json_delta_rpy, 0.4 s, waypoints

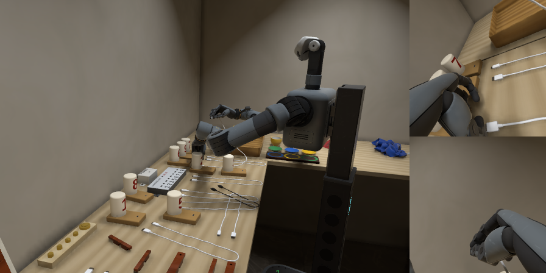R 592 -106 261, 33 87 -36, 82 -7 57, 0, tips 18 41 123, 24 51 124, 6 55 125, -13 42 57. L 601 25 41, 0 0 -100, -74 67 0, 14, tips 17 -25 108, 26 -67 109, 6 -44 74, -13 -40 67. Base. Camera -222 1423 607, 48 -84 -26, -86 -50 3

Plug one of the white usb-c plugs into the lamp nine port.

{"right": {"position": {"x": 0.2, "y": 0.0, "z": 0.0}, "thumb": {"thumb_x": 3.4, "thumb_y": 30.2, "thumb_z": -15.8}, "index": {"index_x": -0.7, "index_y": -14.9, "index_z": -7.6}, "middle": {"middle_x": 0.0, "middle_y": -16.6, "middle_z": -9.4}, "ring": {"ring_x": 0.2, "ring_y": -0.8, "ring_z": 0.4}}, "left": {"position": {"x": -31.0, "y": 1.2, "z": -10.0}, "rotation": {"roll": 5.3, "pitch": -7.2, "yaw": 9.0}, "grip": 0.07, "thumb": {"thumb_x": 0.7, "thumb_y": -3.8, "thumb_z": 0.1}, "index": {"index_x": 0.0, "index_y": 5.0, "index_z": 0.0}, "middle": {"middle_x": 0.0, "middle_y": 0.4, "middle_z": -0.5}, "ring": {"ring_x": -0.1, "ring_y": 0.0, "ring_z": 0.1}}}
